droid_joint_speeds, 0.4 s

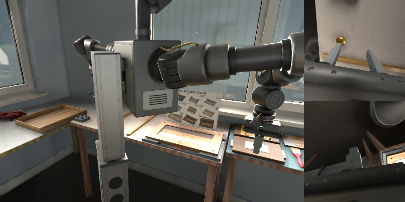R joints 110 53 -126 133 -68 -4 -51, 380 -345 212, 0 0 -100, -59 81 0, 0. L joints 70 133 -135 106 -29 -1 8, -87 635 95, 0 0 -100, 75 66 0, 65. Torso joints 815. Base. Camera -207 -756 593, 35 89 -30, 93 -36 0

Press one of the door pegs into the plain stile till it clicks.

[0.02, 0.01, 0.00, 0.01, -0.01, 0.01, 0.01, 1.00, 0.15, 0.01, -0.30, -0.80, 0.14, 0.61, -0.42, 0.41, -0.006, 0.000, 0.000, 0.000]
